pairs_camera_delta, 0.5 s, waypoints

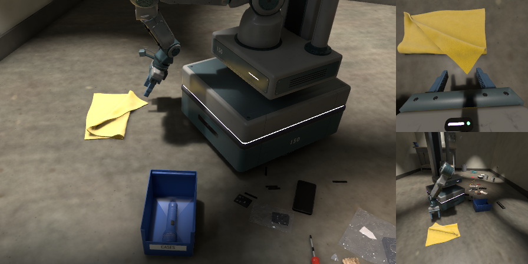R -220 -186 1650, -49 70 52, -10 -63 77, 69. Camera 1000, 3 -77 -63

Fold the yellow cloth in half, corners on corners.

position x=-35 y=+49 z=+55 rotation rx=-0.1 ry=+0.8 rz=+0.5 grip=-26
